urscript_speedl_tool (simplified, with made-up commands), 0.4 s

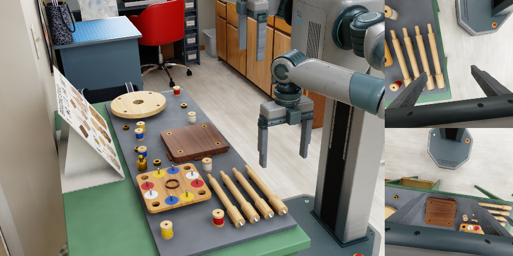R 165 421 1270, 0 100 0, 33 0 -95, 114. L 216 615 942, 0 100 0, 95 0 32, 111. Base. Camera 749, -2 48 88, 100 5 0

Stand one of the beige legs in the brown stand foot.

right: speedl(in_tool([-0.162, -0.140, 0.016, 0.00, 0.00, -0.44]), a=5)
right: rq_move(75)
left: speedl(in_tool([0.009, -0.208, 0.035, 0.00, 0.00, 0.00]), a=5)
left: rq_move(122)
set_base([0.000, 0.000, 0.000])
